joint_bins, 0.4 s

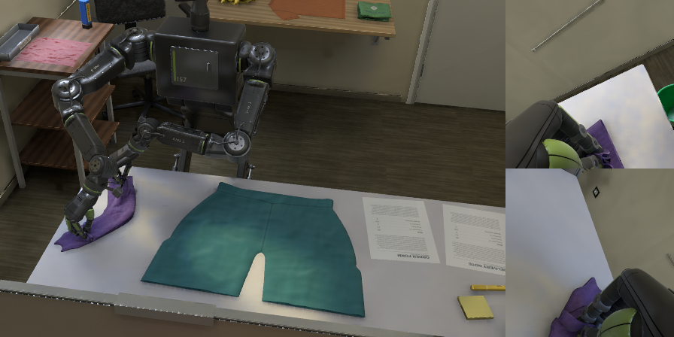R joints 77 29 -101 74 -136 70 -83, 613 -219 758, 0 0 -100, 82 -58 0, 0, tips 14 38 125, 21 50 126, 4 49 125, -12 47 121, -27 49 109. L joints 52 -2 -86 94 36 -64 27, 323 -204 760, 1 1 -100, -37 93 1, 0, tips 15 -40 125, 22 -52 126, 3 -49 125, -13 -47 121, -28 -49 109. Torso joints 368. Base. Camera 1849 489 2027, -79 -12 -60, -19 98 4

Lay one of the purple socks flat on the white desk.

128 128 128 126 128 127 127 0 128 128 128 128 128 128 128 128 128 128 129 128 128 128 128 128 128 128 128 128 128 128 1 128 128 128 128 128 128 128 128 128 128 128 128 128 128 128 128 128 128 128
